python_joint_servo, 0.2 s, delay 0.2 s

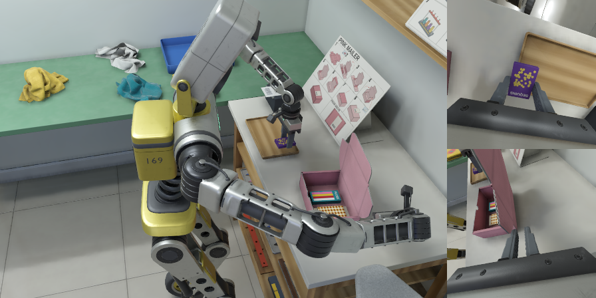R joints 84 37 -100 51 -36 69 -91, 575 -180 140, 1 74 -68, 100 0 1, 14. L joints 95 59 -118 111 84 -67 63, 395 273 65, 0 0 -100, -19 98 0, 45. Torso joints 427. Base. Camera 33 -965 1121, 7 75 -66, 100 -9 0
right.servo_j([1.460, 0.642, -1.752, 0.898, -0.621, 1.208, -1.593])
right.gripper.move(0.014)
left.servo_j([1.665, 1.036, -2.059, 1.933, 1.472, -1.175, 1.094])
left.gripper.move(0.045)
torso.move(0.427)
base.move(0.000, 0.000, 0.000)

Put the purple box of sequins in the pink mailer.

right.servo_j([1.468, 0.646, -1.752, 0.905, -0.621, 1.211, -1.586])
left.servo_j([1.675, 0.749, -1.973, 1.736, 1.598, -1.236, 1.047])
left.gripper.move(0.043)
torso.move(0.423)
